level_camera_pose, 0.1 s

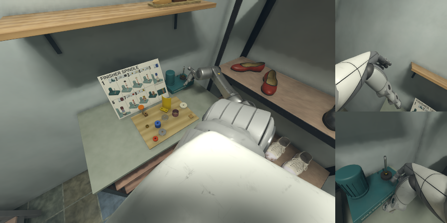R 149 570 792, -51 83 21, 37 0 93, 47, tips 11 7 134, 16 94 136, 7 47 80, -11 43 71. L -425 111 110, 8 43 90, 95 23 -20, 104, tips 9 10 133, 25 -112 135, 6 -113 135, -11 -113 131. Base. Head -53 50. Camera 673, 0 77 64, 100 0 0
R537642448449583521537500593047t500500500i500500500m500500500r500500500 L394528277508543590595523480104t500500500i500500500m500500500r500500500 B500500500 E500500

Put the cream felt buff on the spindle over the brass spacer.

R538644435444580520534501594045t500503500i500496500m500499500r500501500 L394528278
